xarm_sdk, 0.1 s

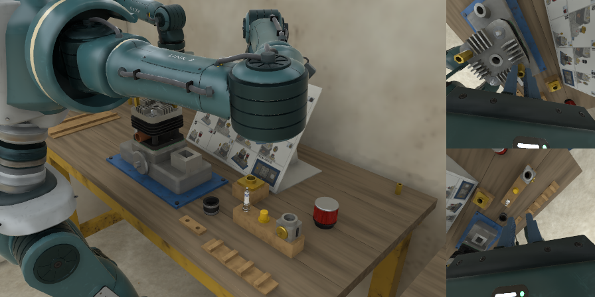R 322 -331 263, 1 0 -100, -60 -80 0, 22. L 384 33 226, -1 0 -100, 74 -67 -1, 13. Base. Camera -237 -821 619, 61 65 -46, 73 -69 0
right.set_servo_cartesian([322.2, -331.2, 262.9, -179.8, -0.6, -36.8])
right.set_gripper_position(169)
left.set_servo_cartesian([384.1, 32.7, 225.5, -179.5, 0.2, 47.8])
left.set_gripper_position(102)
base.move(0.0, 0.0, 0.0)

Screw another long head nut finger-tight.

right.set_servo_cartesian([322.3, -331.0, 262.7, -179.8, -0.5, -36.8])
left.set_servo_cartesian([384.8, 33.3, 225.5, -179.8, 0.1, 18.0])
left.set_gripper_position(0)
